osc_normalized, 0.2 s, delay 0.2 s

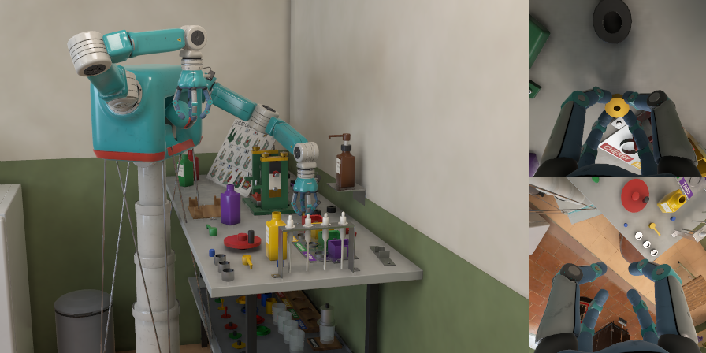R 306 -352 418, -1 0 -100, 48 -88 0, 41, tips 0 -27 124, 27 0 123, 0 27 123, -27 0 123. L 528 121 28, 0 -1 -100, 88 48 0, 23, tips 0 18 122, 19 0 122, 0 -18 122, -17 0 122. Base. Camera 1047 -2141 646, -28 94 -21, 96 28 0

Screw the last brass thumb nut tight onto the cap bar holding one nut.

[0.000, 0.000, 0.000, 0.000, 0.000, 0.000, 0.35, 0.000, 0.000, 0.000, 0.000, 0.000, 0.000, 0.000, 0.000, 0.000, 0.000, 0.000, 0.000, 0.000, 0.000, 0.005, 0.000, 0.000, 0.000, 0.88, 0.000, -0.019, -0.010, -0.025, 0.000, -0.019, 0.000, 0.025, -0.019, 0.028, 0.000, -0.019, 0.000, 0.000, 0.000]
